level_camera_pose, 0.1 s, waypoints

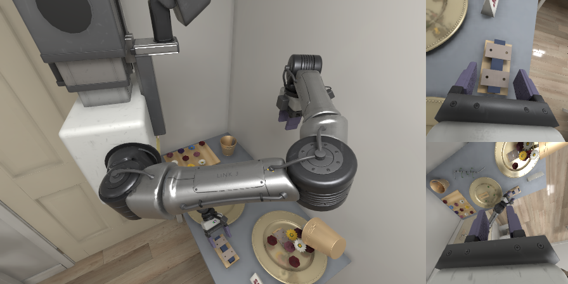R 242 387 544, 0 100 0, 23 0 -97, 36. L 31 917 401, 42 65 -64, -84 0 -55, 72. Base. Camera 975, 0 66 75, 100 0 0
R560597386500600500523500403036 L508729350542565436416500445072 B500500500

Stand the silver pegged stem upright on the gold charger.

L508731350542565436416500445046 B501500500
